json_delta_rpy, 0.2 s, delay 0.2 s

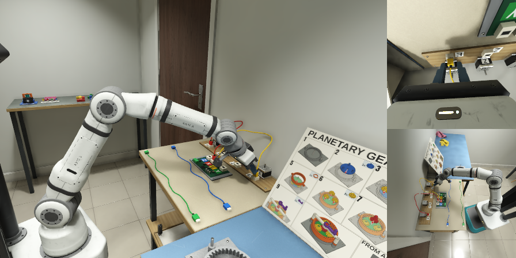R 631 -389 60, 60 -18 -78, 31 95 2, 28. Camera -80 -744 495, 68 64 -35, 70 -72 4

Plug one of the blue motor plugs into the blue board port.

{"arm": {"position": {"x": -22.6, "y": 38.6, "z": 23.1}, "rotation": {"roll": 10.1, "pitch": 5.9, "yaw": -7.5}}}
